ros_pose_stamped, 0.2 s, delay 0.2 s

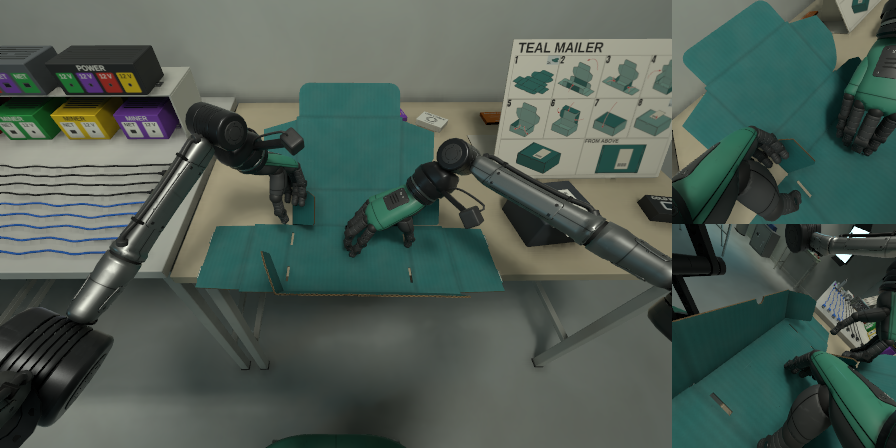R 490 -88 795, 1 3 -100, -18 98 3, 96, tips 16 -10 122, 21 104 125, 4 106 126, -13 107 122, -28 104 102. L 539 86 853, -25 -12 -96, -91 36 19, 46, tips 15 -16 124, 21 -77 126, 4 -77 125, -12 -78 122, -27 -80 109. Base. Head 0 42. Camera 138 1 1280, 65 0 -76, 0 -100 0
right_pose: {position: {x: 0.4895, y: -0.0880, z: 0.7954}, orientation: {x: -0.092, y: 0.996, z: 0.015, w: 0.004}}
right_gripper: {position: 0.0960}
right_thumb: {thumb_x: 0.0162, thumb_y: -0.0102, thumb_z: 0.1225}
right_index: {index_x: 0.0209, index_y: 0.1042, index_z: 0.1247}
right_middle: {middle_x: 0.0040, middle_y: 0.1064, middle_z: 0.1256}
right_ring: {ring_x: -0.0126, ring_y: 0.1068, ring_z: 0.1216}
right_little: {little_x: -0.0281, little_y: 0.1044, little_z: 0.1022}
left_pose: {position: {x: 0.5394, y: 0.0862, z: 0.8534}, orientation: {x: 0.566, y: -0.812, z: -0.024, w: 0.137}}
left_gripper: {position: 0.0458}
left_thumb: {thumb_x: 0.0151, thumb_y: -0.0161, thumb_z: 0.1240}
left_index: {index_x: 0.0206, index_y: -0.0765, index_z: 0.1256}
left_middle: {middle_x: 0.0042, middle_y: -0.0773, middle_z: 0.1249}
left_ring: {ring_x: -0.0124, ring_y: -0.0779, ring_z: 0.1221}
left_little: {little_x: -0.0274, little_y: -0.0797, little_z: 0.1090}
base: {forward: 0.0000, left: 0.0000, turn_left: 0.000}
head: {pan: 0.000, tilt: 0.734}

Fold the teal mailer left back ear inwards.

right_pose: {position: {x: 0.4891, y: -0.0917, z: 0.7789}, orientation: {x: -0.085, y: 0.996, z: 0.001, w: -0.002}}
right_gripper: {position: 0.0853}
right_thumb: {thumb_x: 0.0184, thumb_y: -0.0078, thumb_z: 0.1235}
right_index: {index_x: 0.0211, index_y: 0.1063, index_z: 0.1237}
right_middle: {middle_x: 0.0010, middle_y: 0.1005, middle_z: 0.1266}
right_ring: {ring_x: -0.0126, ring_y: 0.1067, ring_z: 0.1216}
left_pose: {position: {x: 0.5264, y: 0.1171, z: 0.8864}, orientation: {x: 0.587, y: -0.793, z: -0.037, w: 0.158}}
left_gripper: {position: 0.0460}
left_thumb: {thumb_x: 0.0152, thumb_y: -0.0159, thumb_z: 0.1240}
left_index: {index_x: 0.0210, index_y: -0.0768, index_z: 0.1250}
left_middle: {middle_x: 0.0043, middle_y: -0.0768, middle_z: 0.1250}
left_ring: {ring_x: -0.0125, ring_y: -0.0780, ring_z: 0.1220}
left_little: {little_x: -0.0274, little_y: -0.0800, little_z: 0.1091}
base: {forward: 0.0000, left: -0.0001, turn_left: 0.000}
head: {pan: 0.002, tilt: 0.734}
